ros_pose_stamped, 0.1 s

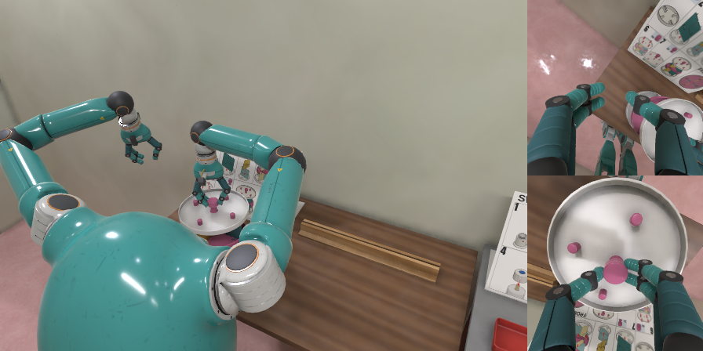R 436 89 1001, -1 -3 -100, -30 95 -3, 25, tips 0 -22 145, 12 20 146, -12 19 146. L 465 338 1095, 33 7 -94, 43 -90 9, 29, tips 0 24 146, 12 -22 146, -12 -22 147. Base. Camera -431 -471 1753, 77 34 -55, 39 -92 -3
right_pose: {position: {x: 0.4365, y: 0.0890, z: 1.0011}, orientation: {x: 0.154, y: -0.988, z: 0.015, w: 0.010}}
right_gripper: {position: 0.0247}
right_thumb: {thumb_x: 0.0000, thumb_y: -0.0221, thumb_z: 0.1451}
right_index: {index_x: 0.0115, index_y: 0.0200, index_z: 0.1458}
right_middle: {middle_x: -0.0115, middle_y: 0.0194, middle_z: 0.1458}
left_pose: {position: {x: 0.4646, y: 0.3383, z: 1.0952}, orientation: {x: 0.959, y: 0.227, z: 0.171, w: 0.005}}
left_gripper: {position: 0.0289}
left_thumb: {thumb_x: 0.0000, thumb_y: 0.0236, thumb_z: 0.1456}
left_index: {index_x: 0.0115, index_y: -0.0223, index_z: 0.1465}
left_middle: {middle_x: -0.0115, middle_y: -0.0224, middle_z: 0.1468}
base: {forward: 0.0000, left: 0.0000, turn_left: 0.000}

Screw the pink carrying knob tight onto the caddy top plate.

right_pose: {position: {x: 0.4356, y: 0.0890, z: 1.0011}, orientation: {x: -0.090, y: -0.996, z: 0.018, w: 0.005}}
right_gripper: {position: 0.0098}
right_thumb: {thumb_x: 0.0000, thumb_y: -0.0035, thumb_z: 0.1378}
right_index: {index_x: 0.0115, index_y: 0.0073, index_z: 0.1418}
right_middle: {middle_x: -0.0115, middle_y: 0.0052, middle_z: 0.1410}
left_pose: {position: {x: 0.4646, y: 0.3382, z: 1.0953}, orientation: {x: 0.959, y: 0.227, z: 0.172, w: 0.005}}
left_gripper: {position: 0.0290}
left_thumb: {thumb_x: 0.0000, thumb_y: 0.0237, thumb_z: 0.1459}
left_index: {index_x: 0.0115, index_y: -0.0218, index_z: 0.1466}
left_middle: {middle_x: -0.0115, middle_y: -0.0227, middle_z: 0.1469}
